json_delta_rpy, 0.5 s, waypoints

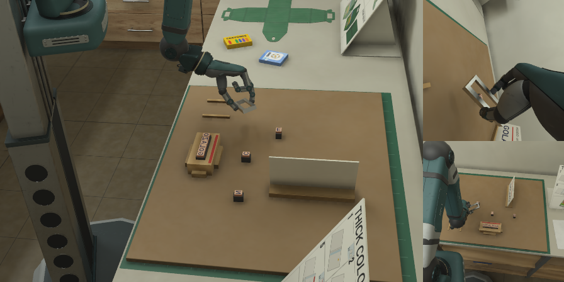R 491 -150 103, 29 -48 -83, 95 20 22, 20, tips 15 22 124, 16 70 126, 6 44 65. Base. Camera 282 -1461 960, 7 80 -59, 99 -13 -6

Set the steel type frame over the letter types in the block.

{"arm": {"position": {"x": -95.9, "y": -85.7, "z": -1.2}, "rotation": {"roll": 9.9, "pitch": 14.9, "yaw": -19.7}, "grip": 0.06, "thumb": {"thumb_x": 0.8, "thumb_y": 6.5, "thumb_z": -1.0}, "index": {"index_x": 0.6, "index_y": -6.1, "index_z": -1.1}, "middle": {"middle_x": 0.0, "middle_y": 0.0, "middle_z": 0.8}}}
